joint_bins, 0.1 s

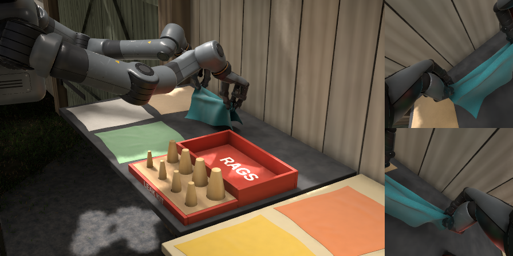R joints 63 16 -60 62 36 -60 47, 726 35 105, 0 1 -100, 98 22 0, 0, tips 17 31 123, 23 46 123, 6 47 122, -14 43 56. L joints 37 42 -39 94 24 -76 57, 673 225 114, 0 1 -100, -97 -23 0, 0, tips 17 -41 122, 24 -56 125, 6 -53 125, -14 -43 56. Torso joints 666. Base. Camera 113 -1460 722, 27 87 -40, 95 -30 0

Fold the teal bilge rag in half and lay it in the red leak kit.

129 129 129 131 129 125 128 0 128 128 128 128 128 128 128 128 128 128 128 128 129 129 129 130 130 125 128 0 128 128 128 128 128 128 128 128 128 128 128 128 128 128 128 128
